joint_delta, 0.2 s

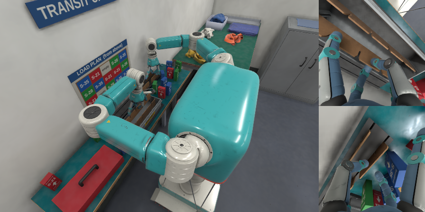R joints 68 66 -64 88 -89 91 44, 496 -364 74, -7 0 -100, -99 14 7, 22, tips 0 -18 123, 95 0 110, 0 18 123, -95 0 110. L joints 89 22 -74 95 -95 89 -96, 405 -9 91, 7 1 -100, -99 11 -7, 0, tips 0 6 122, 75 0 122, 0 -6 122, -76 0 122. Torso joints 432. Base. Camera -2 472 744, 33 -60 -73, -88 -47 -2

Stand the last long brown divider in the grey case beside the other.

R500500500500500500500499t500501500i502500498m500501500r498500498 L479490480493476479500501t500490494i500500500m500515491r500500500 B500500500
